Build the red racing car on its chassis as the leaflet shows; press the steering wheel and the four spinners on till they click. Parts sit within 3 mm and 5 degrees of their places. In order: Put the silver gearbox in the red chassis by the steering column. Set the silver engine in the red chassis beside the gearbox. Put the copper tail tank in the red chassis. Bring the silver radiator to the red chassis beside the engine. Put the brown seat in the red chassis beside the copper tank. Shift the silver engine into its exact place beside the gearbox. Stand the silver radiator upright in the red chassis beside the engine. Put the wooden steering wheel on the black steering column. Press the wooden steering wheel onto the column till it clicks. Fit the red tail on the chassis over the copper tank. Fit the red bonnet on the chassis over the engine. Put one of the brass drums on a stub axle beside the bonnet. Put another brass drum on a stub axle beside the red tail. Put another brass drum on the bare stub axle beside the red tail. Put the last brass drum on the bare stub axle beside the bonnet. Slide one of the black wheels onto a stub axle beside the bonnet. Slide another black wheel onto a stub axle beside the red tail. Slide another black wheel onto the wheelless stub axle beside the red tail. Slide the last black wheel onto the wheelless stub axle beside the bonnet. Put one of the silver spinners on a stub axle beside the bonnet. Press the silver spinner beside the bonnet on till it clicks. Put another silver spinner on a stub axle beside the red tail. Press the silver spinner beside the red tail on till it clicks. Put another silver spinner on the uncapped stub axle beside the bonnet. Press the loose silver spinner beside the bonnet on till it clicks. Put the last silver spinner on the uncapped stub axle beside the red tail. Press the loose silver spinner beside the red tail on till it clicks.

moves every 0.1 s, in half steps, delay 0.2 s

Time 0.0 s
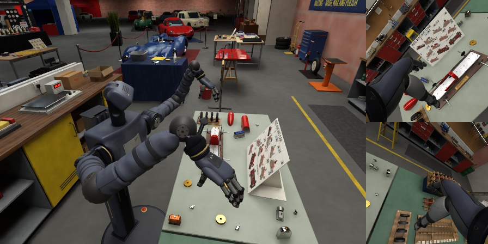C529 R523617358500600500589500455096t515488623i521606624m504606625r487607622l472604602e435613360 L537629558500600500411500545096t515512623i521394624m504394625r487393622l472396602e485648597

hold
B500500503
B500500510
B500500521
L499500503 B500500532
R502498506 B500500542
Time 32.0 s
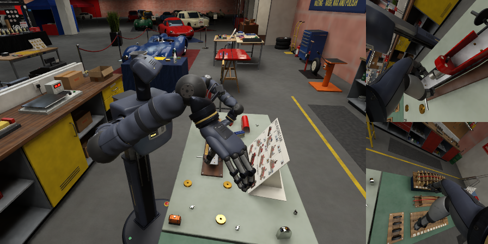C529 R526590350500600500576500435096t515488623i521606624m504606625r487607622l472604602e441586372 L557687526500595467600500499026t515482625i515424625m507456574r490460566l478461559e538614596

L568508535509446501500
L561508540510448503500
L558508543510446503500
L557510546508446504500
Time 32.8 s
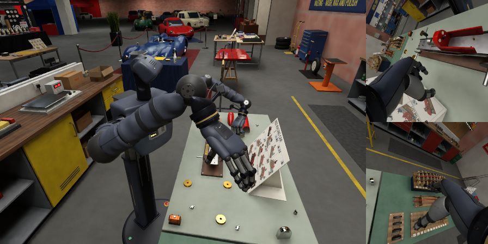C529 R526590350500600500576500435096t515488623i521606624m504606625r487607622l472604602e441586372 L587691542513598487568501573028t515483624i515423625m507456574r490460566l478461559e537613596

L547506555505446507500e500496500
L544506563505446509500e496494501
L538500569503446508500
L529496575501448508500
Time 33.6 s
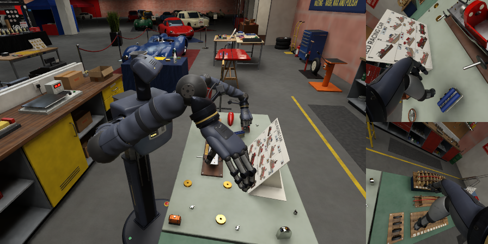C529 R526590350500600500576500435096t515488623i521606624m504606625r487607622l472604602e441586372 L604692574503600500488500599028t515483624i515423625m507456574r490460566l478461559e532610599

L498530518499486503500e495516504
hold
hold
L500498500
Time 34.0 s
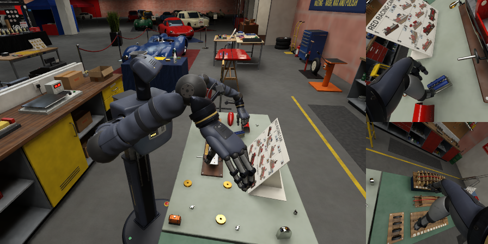C529 R526589350500600500576500435096t515488623i521606624m504606625r487607622l472604602e441586372 L603698582500600499471501596028t515483624i515423625m507456574r490460566l478461559e531613600

hold
hold
hold
hold
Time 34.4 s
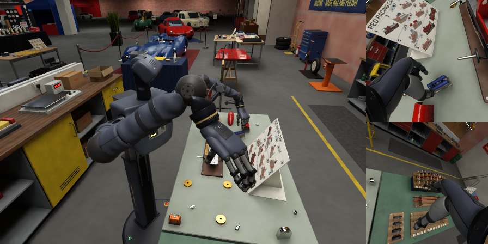C529 R526590350500600500576500435096t515488623i521606624m504606625r487607622l472604602e441586372 L603698582500600500471500596028t515483624i515423625m507456574r490460566l478461559e531613600

L499500498
hold
hold
hold
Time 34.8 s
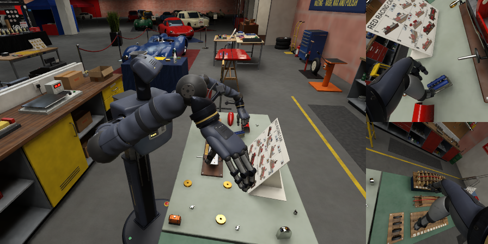C529 R526590350500600500576500435096t515488623i521606624m504606625r487607622l472604602e441586372 L603698582500600500471500596028t515483624i515423625m507456574r490460566l478461559e531613600

L503524501
L505546502502502499500
L505550502e517522489
L502544499
L499534498
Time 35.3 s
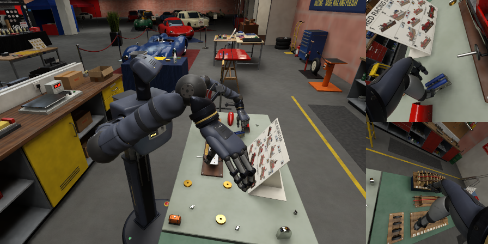C529 R526589350500600500576500435096t515488623i521606624m504606625r487607622l472604602e441586372 L604703582500600500472500596028t515483624i515423625m507456574r490460566l478461559e534615598

L499526503
L500514500
hold
hold
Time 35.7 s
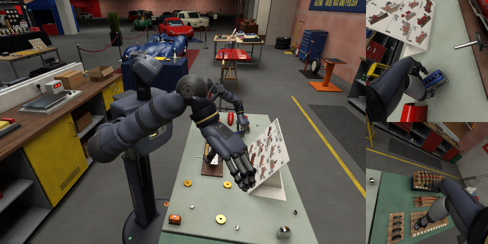C529 R526589350500600500576500435096t515488623i521606624m504606625r487607622l472604602e441586372 L604711582500600500472500596028t515483624i515423625m507456574r490460566l478461559e537619596

hold
Lt500493500i500505500
hold
Li500505500
Lt500495500i500505500
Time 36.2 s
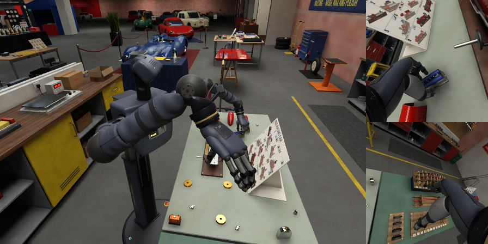C529 R526589350500600500576500435096t515488623i521606624m504606625r487607622l472604602e441586372 L604711582500600500472500596024t515480625i515426625m507456574r490460566l478461559e537619596

Lt500496500i500505500
Lt500499500i500505500
Lt501495499i501505499r500500499
Lt501490497i502509497m500501497r500500497l501499498
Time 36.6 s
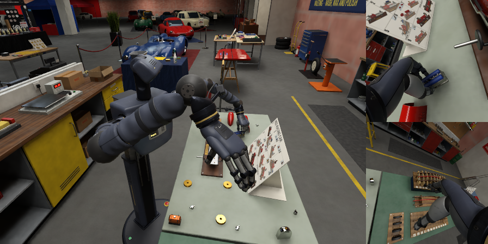C529 R526590350500600500576500435096t515488623i521606624m504606625r487607622l472604602e441586372 L604711582500600500472500596017t515476625i515430626m507456574r490460566l478461559e537619596

Lt501485496i502513496m500500497
Lm500500497r500500497l501499497
Lt501489498i501511498m500500497r500500497
Lt501495499i501506499m500500497r500500497l500500498
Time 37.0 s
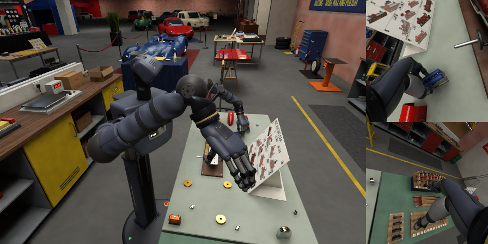C529 R526590350500600500576500435096t515488623i521606624m504606625r487607622l472604602e441586372 L604711582500600500472500596014t515473624i516432625m507456571r490460564l479460558e537619596

Lm500500497r500500497l500500498
Lm500500497r500500497l500500498
Lt500494499m500500497l500499498
L498490501
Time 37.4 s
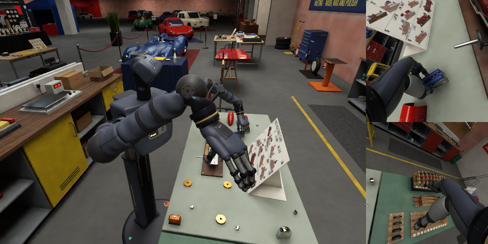C529 R526590350500600500576500435096t515488623i521606624m504606625r487607622l472604602e441586372 L604711582500600500472500596014t515474624i516433625m507456568r490460560l479460555e537619596

L497472499m500499498r500499498l500499498
L502452489499508498500t501492498i501507498m500499498
L504434469499520498500t501491498i500508498l500499498
L506428445500532500500t502489497i501510497r499499499
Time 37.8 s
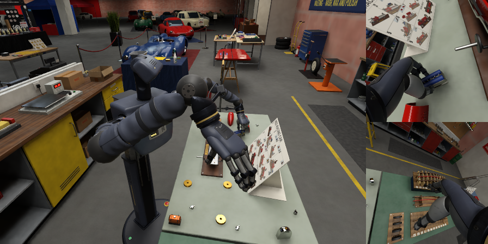C529 R526590350500600500576500435096t515488623i521606624m504606625r487607622l472604602e441586372 L604708582500600500473500596015t515474624i516433625m507456565r490460558l478459553e536618597

L509430418501544502500t501488497i501512497m500500499
L501442402501552502500t502486496i502514496r500499499
L482456402500554500500t501485496i502515496r500498499
L464466407498554501500
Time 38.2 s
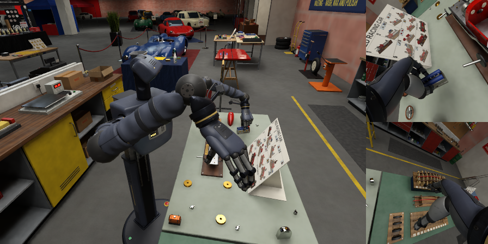C529 R526589350500600500576500435096t515488623i521606624m504606625r487607622l472604602e441586372 L605691565500600501506499600014t515473624i515433625m507455563r490459557l478458551e537617596

L452474413498554501500
L445480418500554500500
L444486420500554500500
L443488423499554503500
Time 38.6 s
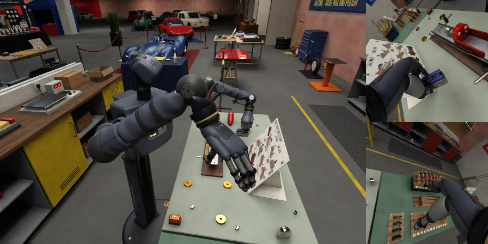C529 R526589350500600500576500435096t515488623i521606624m504606625r487607622l472604602e441586372 L597686548501600500541499591014t515473624i515433625m507455563r490457556l478458551e540618594

L441490425499556503500
L439490426500556500500
L438490427500554500500
L432488429499554503500
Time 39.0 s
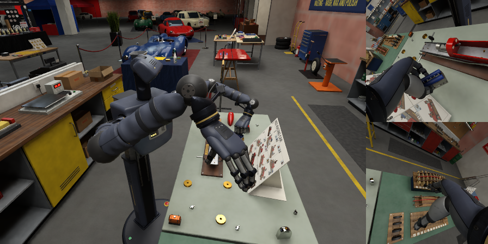C529 R526590350500600500576500435096t515488623i521606624m504606625r487607622l472604602e441586372 L584684531500600500576500566014t515473624i515433625m507455563r490457556l478458551e544619591

L427486428499554503500
L420486431500554500500e537508461
L411482436500554500500
L401478455500552500500
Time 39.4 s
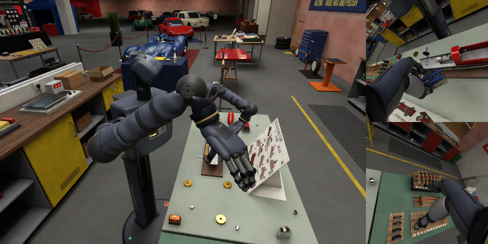C529 R526590350500600500576500435096t515488623i521606624m504606625r487607622l472604602e441586372 L569682515500600500596500529014t515473624i515433625m507455563r490457556l478458551e551623584

L390482478501548502500
L409502495499538503500
L445532501499524503500
L475540502501512502500
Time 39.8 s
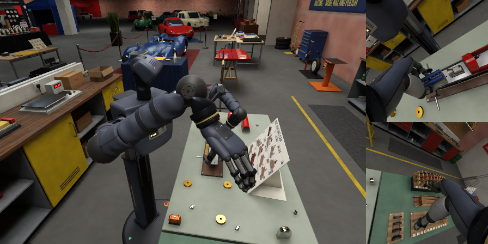C529 R526590350500600500576500435096t515488623i521606624m504606625r487607622l472604602e441586372 L547678506501600500600499490014t515473624i515433625m507455563r490457556l478458551e557624577

L492522501
hold
hold
hold
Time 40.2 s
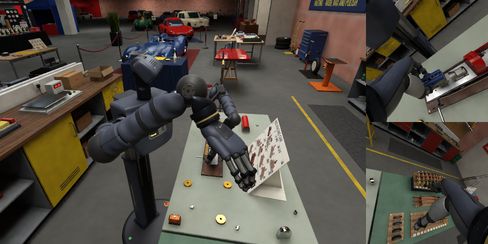C529 R526590350500600500576500435096t515488623i521606624m504606625r487607622l472604602e441586372 L542685507500600500598500482014t515473624i515433625m507455563r490457556l478458551e558626575

hold
L504508499505498502500
L506518498510496505500
L506522498510496505500
